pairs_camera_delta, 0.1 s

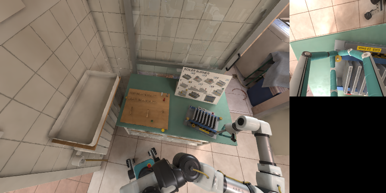R 608 306 896, 0 51 86, -64 -66 39, 7, tips 0 -7 196, 6 5 197, -8 -13 193. Base. Camera 993, 0 -51 -86

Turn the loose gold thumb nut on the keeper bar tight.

position x=+0 y=-3 z=+2 rotation rx=+0.3 ry=-0.2 rz=-0.1 grip=+1 thumb thumb_x=+0 thumb_y=-6 thumb_z=+2 index index_x=+1 index_y=+2 index_z=+1 middle middle_x=-2 middle_y=+19 middle_z=+5
